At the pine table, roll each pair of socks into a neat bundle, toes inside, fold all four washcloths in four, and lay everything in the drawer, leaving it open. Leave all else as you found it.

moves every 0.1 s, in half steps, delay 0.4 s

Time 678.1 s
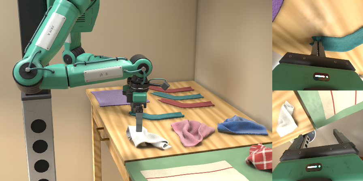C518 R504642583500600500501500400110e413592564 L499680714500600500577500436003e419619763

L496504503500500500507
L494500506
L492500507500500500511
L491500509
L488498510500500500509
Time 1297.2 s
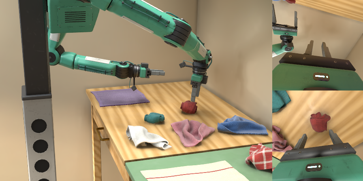C518 R574661716490599504534500594081e539568639 L538640756599510512487513598030e393615760

L490488510430494488500
L492488511430492488500
L492490511428492487500
L492490511430492488500
L493490510436492489500
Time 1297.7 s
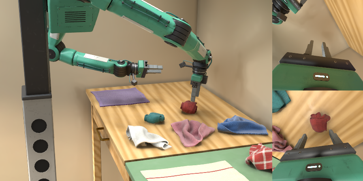C518 R574661716490599504534500594081e539568639 L535636762599505514487576564030e391612772

L494494506458494494500
hold
L498498499498500499500
hold
hold
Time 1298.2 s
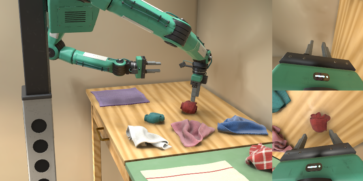C518 R574661716490599504534500594081e539568639 L533634765598504519494599511030e391611774

R487492495501498498496 L497496505472496494500
R478486491499496497492 L496492512439492488500
R475484487499496497500 L495490513426490486500
R475484487501496498496 L495490513426490486500
R473484488500496500500e509488480 L497490514428490487500
